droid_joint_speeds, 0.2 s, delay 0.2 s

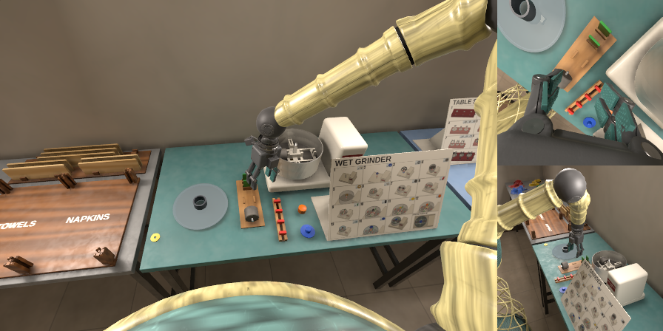R joints 126 28 35 118 -66 -43 38, 630 -113 1012, -4 9 -100, 42 -90 -10, 68. Torso joints 764. Base. Camera 130 -10 1613, 69 -8 -72, -12 -99 0

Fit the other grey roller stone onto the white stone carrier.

[0.00, -0.36, -0.24, 0.17, -0.36, 0.55, 1.23, 0.39, 0.001, 0.000, 0.000, 0.00]
